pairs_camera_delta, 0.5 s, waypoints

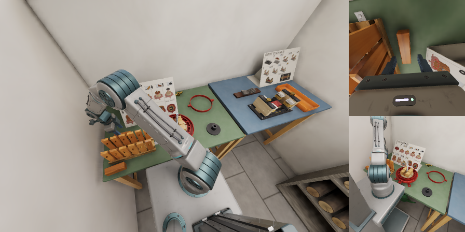R -360 99 775, 21 58 79, -25 -75 62, 58. Base. Camera 763, 0 -60 -80

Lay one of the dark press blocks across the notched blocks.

position x=-28 y=+13 z=+1 rotation rx=+0.2 ry=-0.3 rz=+0.3 | base forward=+0 left=+0 turn_left=+0.0
